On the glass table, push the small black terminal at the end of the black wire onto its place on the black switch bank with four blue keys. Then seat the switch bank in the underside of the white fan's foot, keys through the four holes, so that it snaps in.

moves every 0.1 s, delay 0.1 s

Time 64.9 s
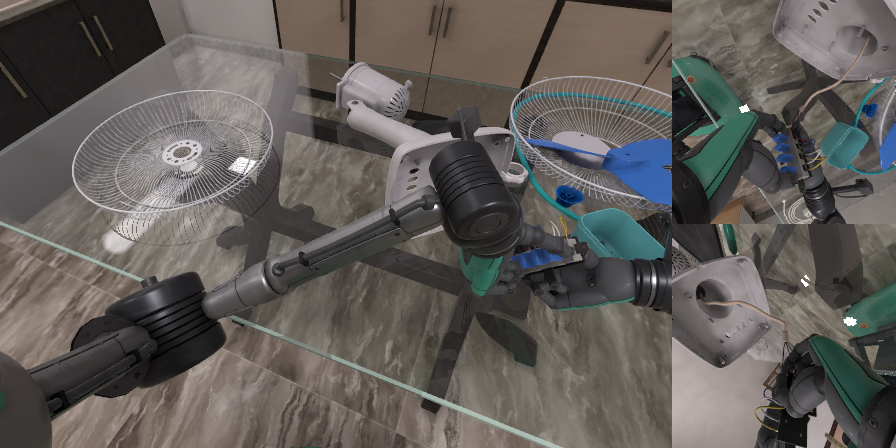C551 R561598317409466525471593522000t522537606i519553608m507545562r490543556l478542550e616569216 L562590309592539503539410479055t511489624i525418625m505421625r490457556l478459551e455585286

R494498499504491501500
R494497499503491501500 L504501501500502499500
R494497499503491501500
R494497498504490501500 L504501501
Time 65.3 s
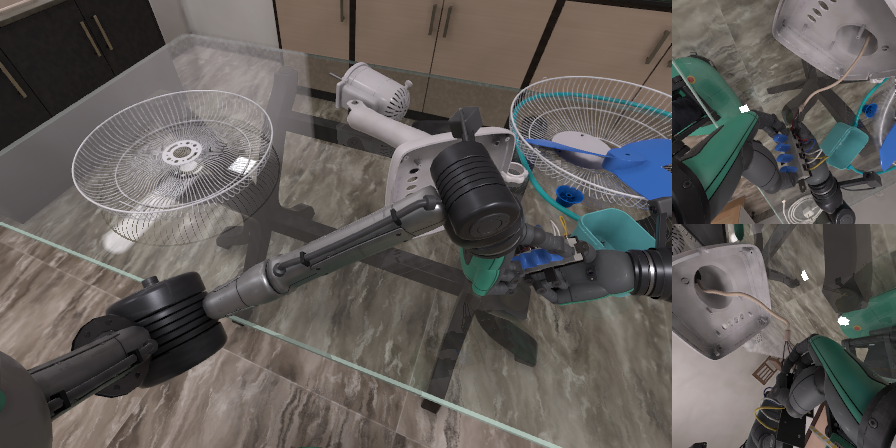C551 R561598317407464512468592523000t521537606i519553608m507545562r490543556l478542550e614571221 L562590309592539503539411479055t511489624i525418625m505421625r490457556l478459551e455585286

R494497498504490501500
R494497499503491501500
R494497499502494501500
hold
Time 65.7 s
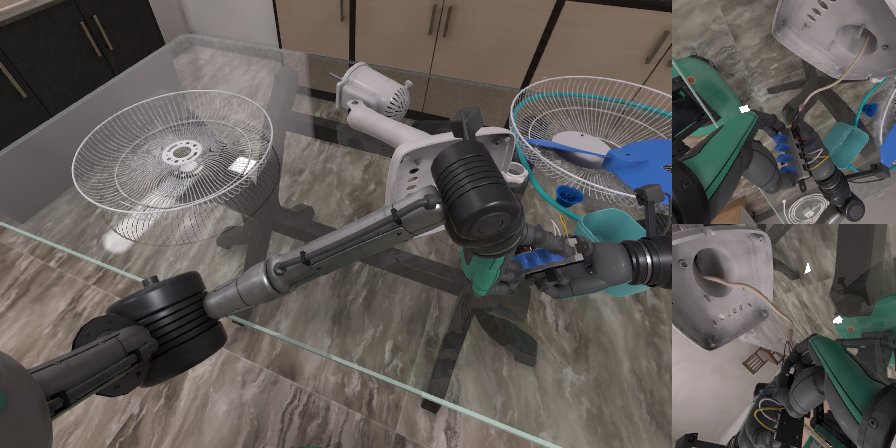C551 R561598316407463498464590523000t521538606i519553608m507545562r490543556l478542550e612573228 L562590309592540503539411479055t511489624i525418625m505421625r490457556l478459551e455585286

hold
R496498497501502501500
R497499498502505502500
R498500498502506503500e503499490
